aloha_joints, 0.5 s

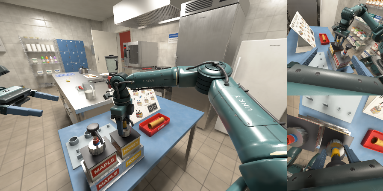R joints 117 30 -112 90 -66 83 6, 493 -136 189, 0 0 -100, 74 -67 0, 57. L joints 89 31 -65 50 140 -91 -70, 573 118 323, -16 -91 -37, -99 17 0, 110. Torso joints 331. Base. Camera 112 -42 496, 83 -42 -38, -45 -89 0
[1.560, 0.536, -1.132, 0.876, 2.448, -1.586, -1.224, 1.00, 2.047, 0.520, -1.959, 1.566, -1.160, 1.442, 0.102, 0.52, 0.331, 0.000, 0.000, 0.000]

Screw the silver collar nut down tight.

[1.560, 0.535, -1.132, 0.875, 2.447, -1.586, -1.225, 1.00, 2.139, 0.483, -2.102, 1.565, -1.054, 1.351, 1.258, 0.46, 0.330, 0.000, 0.000, 0.000]
